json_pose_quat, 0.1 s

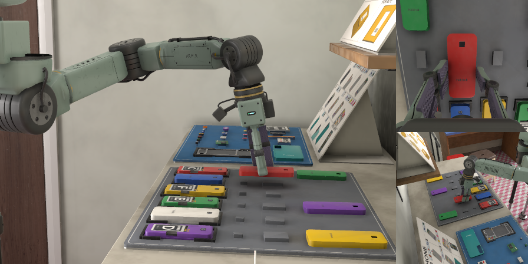R 735 26 57, 20 -3 -98, -16 -99 0, 49. Base. Camera 551 -1239 369, 3 98 -19, 100 -3 1
{"arm": {"position": [0.735, 0.026, 0.057], "rotation": [0.007, 0.992, -0.078, 0.103], "gripper": 0.049}, "base": [0.000, 0.000, 0.000]}

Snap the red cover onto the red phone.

{"arm": {"position": [0.695, 0.056, 0.056], "rotation": [0.008, 0.992, -0.078, 0.098], "gripper": 0.044}}
